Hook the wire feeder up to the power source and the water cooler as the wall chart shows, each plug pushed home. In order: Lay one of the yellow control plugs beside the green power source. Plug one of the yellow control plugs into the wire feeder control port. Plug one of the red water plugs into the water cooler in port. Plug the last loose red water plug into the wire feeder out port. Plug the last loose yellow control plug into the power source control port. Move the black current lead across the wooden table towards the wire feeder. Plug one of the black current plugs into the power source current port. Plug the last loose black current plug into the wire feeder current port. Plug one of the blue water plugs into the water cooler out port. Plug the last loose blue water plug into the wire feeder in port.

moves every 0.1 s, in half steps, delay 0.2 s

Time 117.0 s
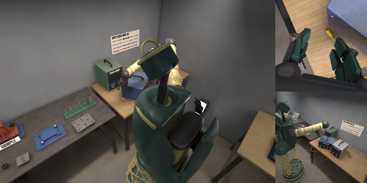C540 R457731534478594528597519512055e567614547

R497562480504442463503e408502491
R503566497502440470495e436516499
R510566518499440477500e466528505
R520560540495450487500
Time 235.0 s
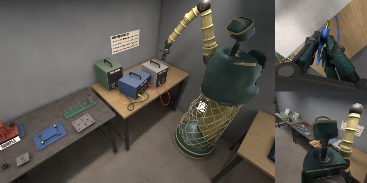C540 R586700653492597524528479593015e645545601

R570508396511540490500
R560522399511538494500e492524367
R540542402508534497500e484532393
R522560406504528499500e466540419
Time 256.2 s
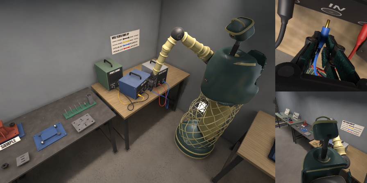C540 R539765574488599508556500583015e587595562

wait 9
R500500500
R497500503499500498500
R493500504
R491502505
R491502505
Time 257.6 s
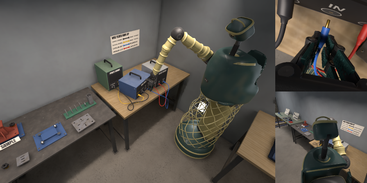C540 R539765574488599508556500583015e587595563

R491500505
R492498507
R492500507
R491500505
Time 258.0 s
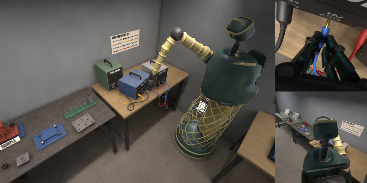C540 R537765575488599508556500583015e586596564

R491498505
R491498505
R489498506
R488498508
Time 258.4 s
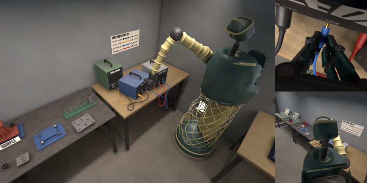C540 R535765576489599508556500583015e586596565

R488498508
R486498509
R482498510
R481500511
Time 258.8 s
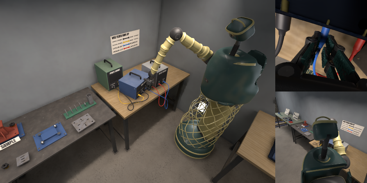C540 R534765577490599507556500583015e585597567

hold
hold
R494500502
R501500497
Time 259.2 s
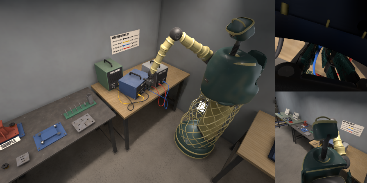C540 R533765578490599507556500583015e585597568

R503498497
hold
hold
R502498499
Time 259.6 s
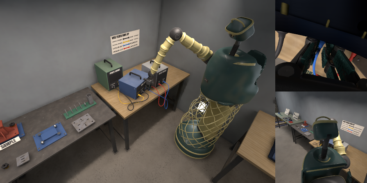C540 R533765578489599508556500583015e585597567

hold
hold
hold
R502498499500500500500
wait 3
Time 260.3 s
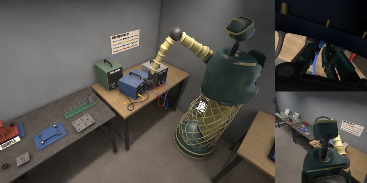C540 R533765578489599507556500583015e585597567

R502500499500500500517
hold
hold
hold
R499494498
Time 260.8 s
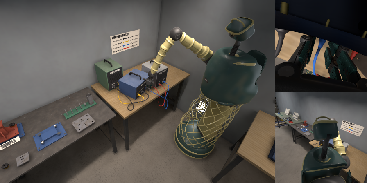C540 R533765578489599507556500583032e585597567

R503474497501500502500
R509450495
R517426488503500501500
R524410479503500503516
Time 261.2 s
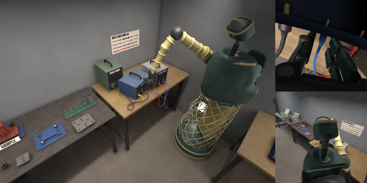C540 R534762577488599508556500583032e587595566

R536408471504500505500
R543412464503500508529
R544414462496500512500
R543416460488498515523
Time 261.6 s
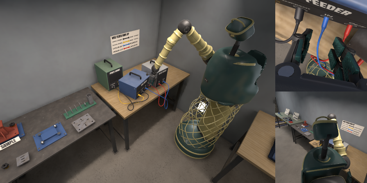C540 R540743572485598510556501583052e599580560

R541420460482498517500
R538426462481498517513
R529444467486498513500
R519462476490498508500
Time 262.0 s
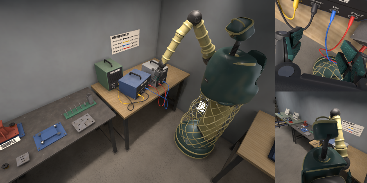C540 R549724564472596501554515583086e617562563

R508482487493498504500
hold
hold
hold
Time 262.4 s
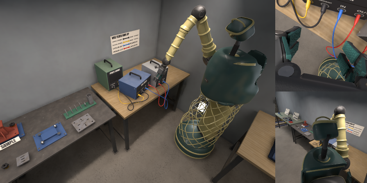C540 R553717559466594494552524582090e626555572

hold
hold
hold
hold
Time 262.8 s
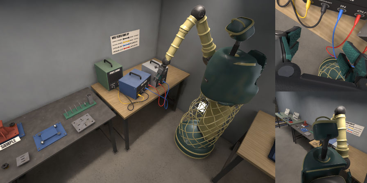C540 R553717559467594494552524582090e625555572

hold
hold
hold
hold
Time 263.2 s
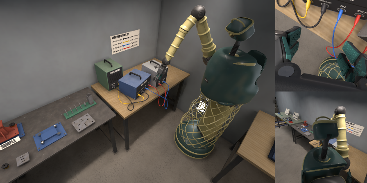C540 R553717559467594494552524582090e625555572

hold
hold
hold
hold
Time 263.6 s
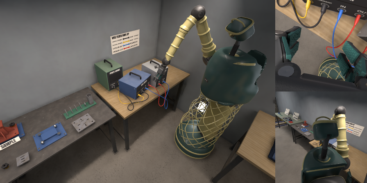C540 R553717559467594494552524582090e625555572

hold
